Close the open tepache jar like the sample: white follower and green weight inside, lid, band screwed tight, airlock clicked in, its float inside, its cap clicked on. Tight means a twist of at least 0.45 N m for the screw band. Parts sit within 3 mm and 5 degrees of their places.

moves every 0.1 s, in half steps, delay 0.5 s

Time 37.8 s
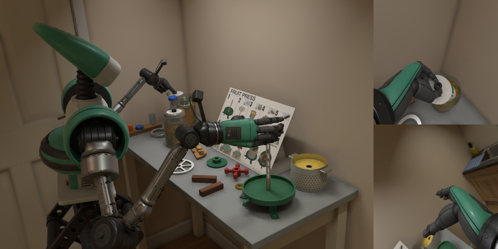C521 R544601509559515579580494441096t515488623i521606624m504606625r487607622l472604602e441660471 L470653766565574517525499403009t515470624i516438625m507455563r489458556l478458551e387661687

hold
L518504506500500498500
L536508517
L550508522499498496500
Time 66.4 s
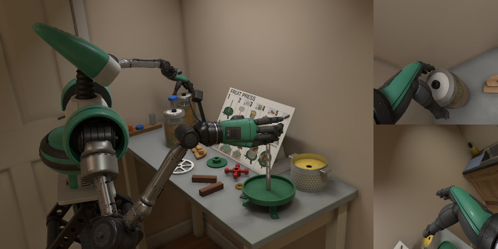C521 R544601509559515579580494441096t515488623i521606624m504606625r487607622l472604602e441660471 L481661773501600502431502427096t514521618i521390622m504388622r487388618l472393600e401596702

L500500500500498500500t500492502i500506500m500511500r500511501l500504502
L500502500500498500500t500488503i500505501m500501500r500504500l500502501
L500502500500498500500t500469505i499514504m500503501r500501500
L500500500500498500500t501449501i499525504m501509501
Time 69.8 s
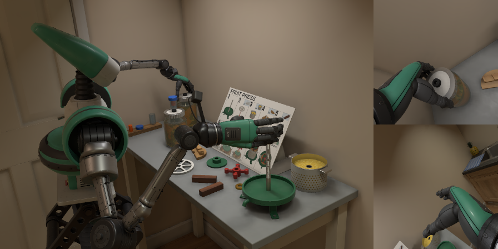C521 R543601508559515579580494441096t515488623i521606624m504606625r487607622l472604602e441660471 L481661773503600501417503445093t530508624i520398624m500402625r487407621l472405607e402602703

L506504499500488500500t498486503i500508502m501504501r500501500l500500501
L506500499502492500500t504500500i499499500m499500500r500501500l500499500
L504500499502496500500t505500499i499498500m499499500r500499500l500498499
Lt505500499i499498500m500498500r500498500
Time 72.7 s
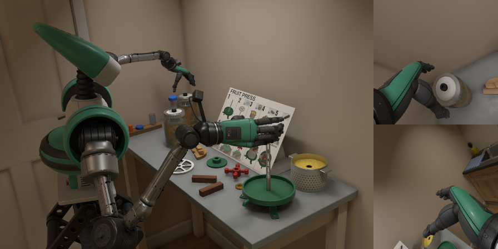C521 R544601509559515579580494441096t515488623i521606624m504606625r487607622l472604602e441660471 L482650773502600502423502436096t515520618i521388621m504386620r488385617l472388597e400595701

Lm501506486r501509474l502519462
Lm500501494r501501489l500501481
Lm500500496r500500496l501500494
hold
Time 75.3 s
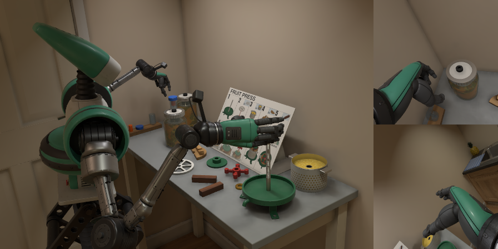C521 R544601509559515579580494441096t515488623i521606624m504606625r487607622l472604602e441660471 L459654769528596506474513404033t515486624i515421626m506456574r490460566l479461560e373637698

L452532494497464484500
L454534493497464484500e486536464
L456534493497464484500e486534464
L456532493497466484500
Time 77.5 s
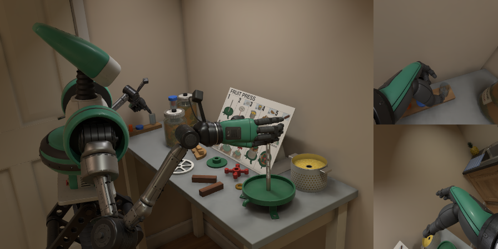C521 R544601509559515579580494441096t515488623i521606624m504606625r487607622l472604602e441660471 L431678766547583530554500416033t515486624i515420626m506456574r490460566l479461560e366668673

Lt500496500i500505500
Lt500496500i500505500
Lt500496500i500506500
Lt500497499i500504499
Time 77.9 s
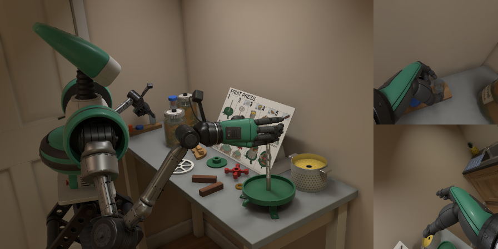C521 R544601509559515579580494441096t515488623i521606624m504606625r487607622l472604602e441660471 L435685768547583530554500416026t515481624i515424626m506456574r490460566l479461560e368668674

L500498500t500493498i500508498m500500498r500500498l500500498
L500488500t500489497i501511497m500500497r500500497l501500497
L500476500t501489498m500500497
L500464500t501488498i501511498m500500497r500500497l501499497
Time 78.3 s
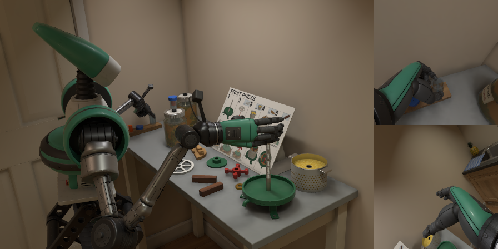C521 R544601509559515579580494441096t515488623i521606624m504606625r487607622l472604602e441660471 L435687769547583530554500416020t515477625i515429626m506456574r490460566l479461560e368669674

L504458499m500500497r500500497
L516444499500502500500m500500497l500500498e507482525
L533428499500504500500i502512497m500500497r500500497l500500498e516474537
L551416501500506500500e529464549
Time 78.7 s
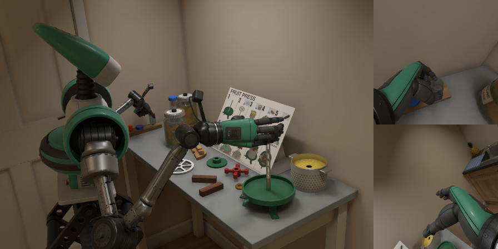C521 R544601509559515579580494441096t515488623i521606624m504606625r487607622l472604602e441660471 L435685769547583530554500416018t515477624i515430625m506456572r490460564l479461558e368669674

L564412503500508500500m500500497r500500497l500499498
L570410502500508500500
L570408502500508500500m500500497r500499498l500499498
L570408502500508500500
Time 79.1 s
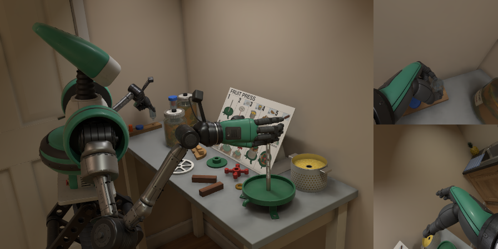C521 R544601509559515579580494441096t515488623i521606624m504606625r487607622l472604602e441660471 L437675769548583529553500415018t515476624i515430626m506456568r490460561l479460555e369666677

L570410503500508500500
L578422504500508500500m500499499r499499499l500499499
L587440504500510500500
L591466505500508498500
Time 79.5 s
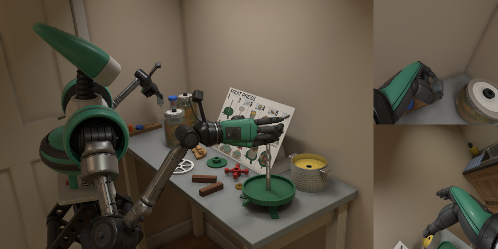C521 R544601509559515579580494441096t515488623i521606624m504606625r487607622l472604602e441660471 L451657769549583527549500413018t515477624i515431625m506456565r491460558l479459553e377658688

L587488506502508498500r500498499
L564512503
L537526500
L514522499
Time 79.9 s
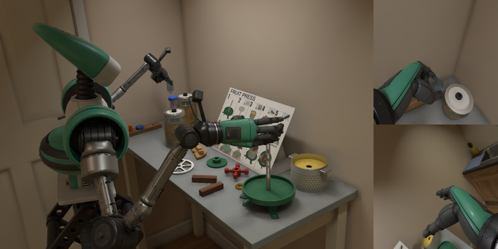C521 R544601509559515579580494441096t515488623i521606624m504606625r487607622l472604602e441660471 L467640770550583524543500410018t515477624i515431625m506456563r490459557l478458551e388645697

hold
hold
hold
hold
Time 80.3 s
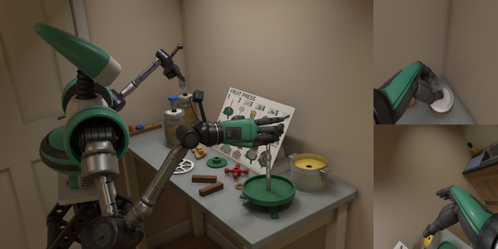C521 R544601509559515579580494441096t515488623i521606624m504606625r487607622l472604602e441660471 L482638770551583522539500408019t515477624i515431625m506455563r490457556l478458551e401639699

hold
hold
L502504500
L504508499
L506512499
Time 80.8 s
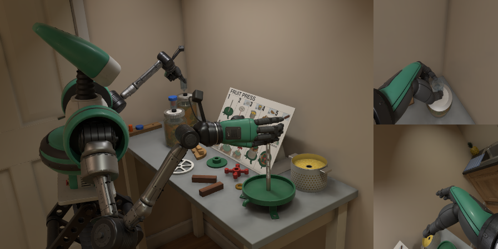C521 R544601509559515579580494441096t515488623i521606624m504606625r487607622l472604602e441660471 L483640770551583522539500408019t515477624i515431625m506455563r490457556l478458551e402641698

L504512499
L502512500
L500510500
hold
hold
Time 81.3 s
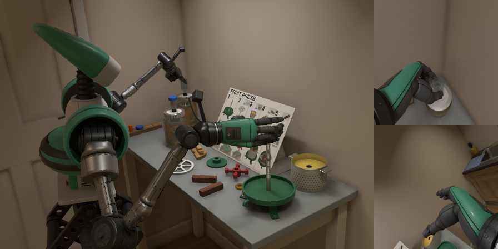C521 R544601509559515579580494441096t515488623i521606624m504606625r487607622l472604602e441660471 L484641770552583522539500408019t515477624i515431625m506455563r490457556l478458551e402641698

hold
L500506500t502477493i503521493m500500501r500500501l501501501
L500512500t504462485i505535485
L500518500t505455478i507542478
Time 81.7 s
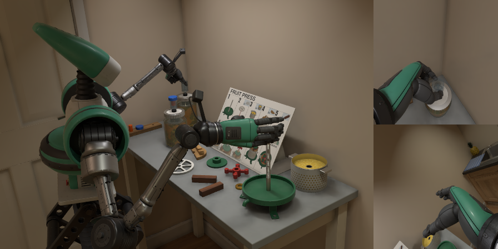C521 R544601509559515579580494441096t515488623i521606624m504606625r487607622l472604602e441660471 L484644770552583522539500408019t515477624i515431625m506455563r490457556l478458551e402642698

L500520498
L500526498t505456479i506543477m500500499r500500499l500499499
L502534502t504458480i507545477
L503540503t503460481e491506498
L503546503t503459480
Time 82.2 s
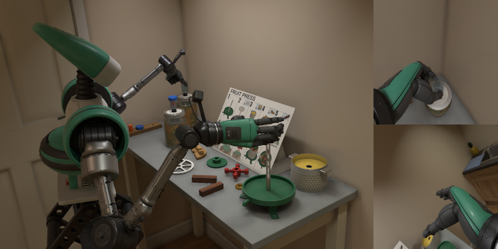C521 R544601509559515579580494441096t515488623i521606624m504606625r487607622l472604602e441660471 L484645770551583522539500408017t515476624i516431625m506455564r490457557l479459552e402643698

hold
hold
hold
L503540505
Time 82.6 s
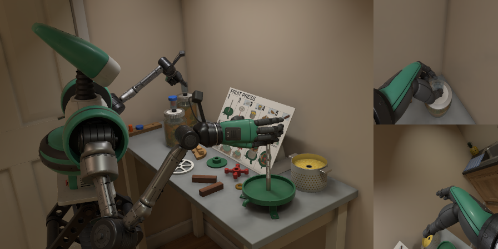C521 R544601508559515579580494441096t515488623i521606624m504606625r487607622l472604602e441660471 L484646770553582524539501408015t518472623i516429625m506455563r490457556l478458551e401644697

hold
L503536505
L505524505
L504510507
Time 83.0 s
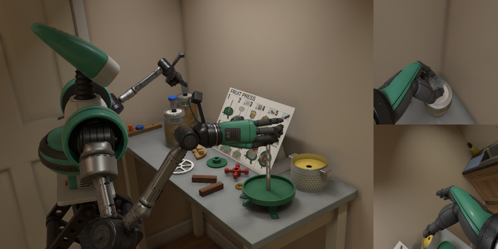C521 R543601508559514579580494441096t515488623i521606624m504606625r487607622l472604602e441660471 L484647769553581524539502408015t521472623i516428625m506455563r490457556l478458551e399644697

L503498505
L503490503
L501490504
hold
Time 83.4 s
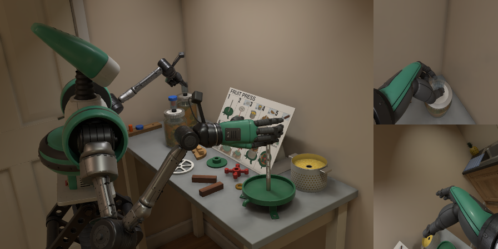C521 R543601508559514579580494441096t515488623i521606624m504606625r487607622l472604602e441660471 L484647769553581524539502408015t522472623i516428625m506455563r490457556l478458551e399644697

hold
hold
L498496502t502467486i506536486
L498500502t501488497i502513498
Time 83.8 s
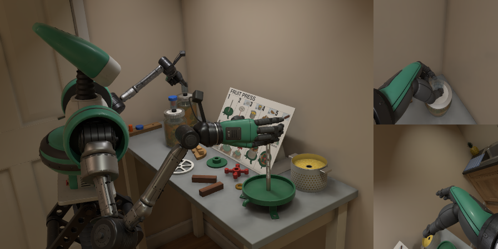C521 R544601509559515579580494441096t515488623i521606624m504606625r487607622l472604602e441660471 L484646770551583522539501408015t519472623i514429625m506455563r490457556l478458551e401643698

Lt500501500i500499500
Li499498500
Lt499501499i499498499
Lt500501500i500498500
Lt500506500i500494500m500500502r500501501l500501501
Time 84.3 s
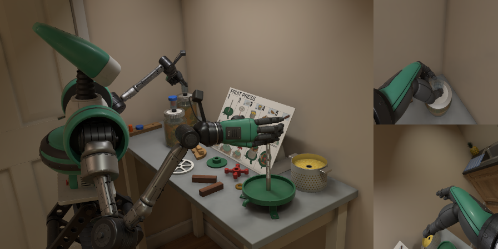C521 R544601509559515579580494441096t515488623i521606624m504606625r487607622l472604602e441660471 L484646770551583522539500408015t518472623i515429625m506455563r490457556l478458551e401643698

Lt498509500m500501506r500503503
L498498498t497507500m500500506r500502506l501502505
L491484496t497506500i500496500m500500506r500501504l500501503
L479468490t498497501i500503501m500500506r500500507l501502507
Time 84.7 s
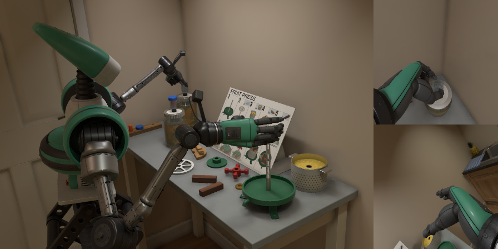C521 R544601509559515579580494441096t515488623i521606624m504606625r487607622l472604602e441660471 L484646770551583522539500408020t518476624i514427625m506455563r490457556l478458551e401643698

L466456485t499494501i500505501m500501505l500501505
L455460481500498500500t500495500i501505500
L440490478500494498500t500496500i501506500
L427526475502492498500t500490498i501512498m500500499
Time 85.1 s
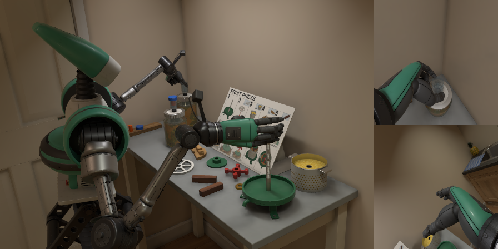C521 R544601509559515579580494441096t515488623i521606624m504606625r487607622l472604602e441660471 L484646770552583522539500408029t517483624i514421625m506456568r490460559l478459552e401643698

L418548472502490498500t500499500i500502500m500500501
L414554471502488498500t501491498i501510498m500500499
L412556472502488498500t500504501i499497501m500500501e435564453
L411556474502486498500e437562444
